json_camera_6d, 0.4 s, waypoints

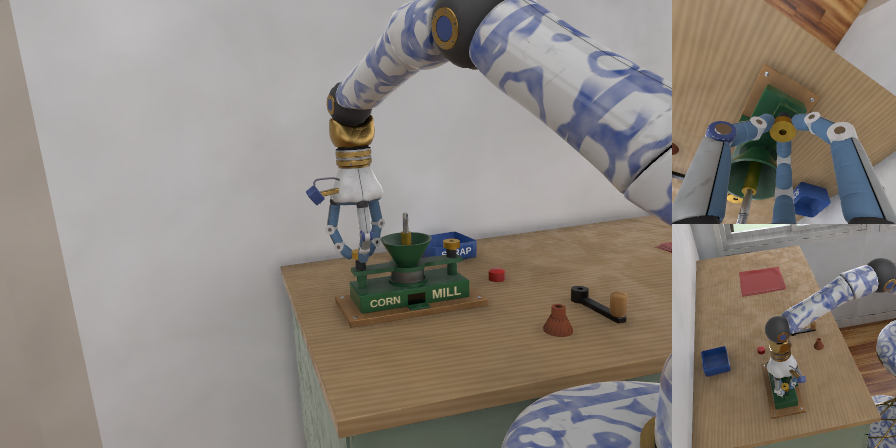R 42 47 892, 8 97 24, -20 -22 95, 23, tips 0 -20 146, 17 9 146, -16 9 146. Base. Camera 369, -8 -97 -23
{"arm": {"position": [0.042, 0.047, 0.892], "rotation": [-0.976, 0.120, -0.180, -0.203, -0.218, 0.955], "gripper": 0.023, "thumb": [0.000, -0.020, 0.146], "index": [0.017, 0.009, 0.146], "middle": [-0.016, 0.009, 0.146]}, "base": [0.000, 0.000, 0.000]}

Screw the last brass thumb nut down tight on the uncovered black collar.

{"arm": {"position": [0.041, 0.048, 0.890], "rotation": [-0.850, 0.187, -0.493, -0.521, -0.159, 0.839], "gripper": 0.024, "thumb": [0.000, -0.022, 0.146], "index": [0.018, 0.009, 0.146], "middle": [-0.017, 0.010, 0.146]}, "base": [0.000, 0.000, 0.001]}
